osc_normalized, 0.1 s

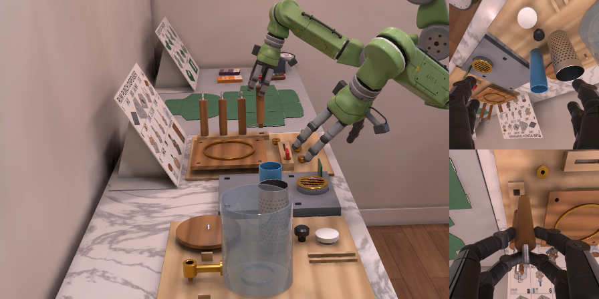R 517 -408 181, 37 -7 -93, 17 98 0, 20, tips 18 -16 146, 18 20 147, -18 5 143, -18 -6 142. L 512 272 242, 33 -47 -82, 82 57 0, 126, tips 18 74 146, 18 -74 147, -18 -74 147, -18 74 146. Base. Camera 914 1474 697, -14 -93 -35, -99 17 -4

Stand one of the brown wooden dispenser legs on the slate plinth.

[0.042, 0.126, 0.037, 0.000, 0.000, 0.000, 0.92, 0.000, 0.000, 0.000, 0.000, 0.000, 0.000, 0.000, 0.000, 0.000, 0.000, 0.000, 0.000, 0.000, 0.000, 0.000, 0.000, 0.000, 0.000, -1.00, 0.000, 0.000, 0.000, 0.000, 0.000, 0.000, 0.000, 0.000, 0.000, 0.000, 0.000, 0.000, 0.000, 0.000, 0.000]
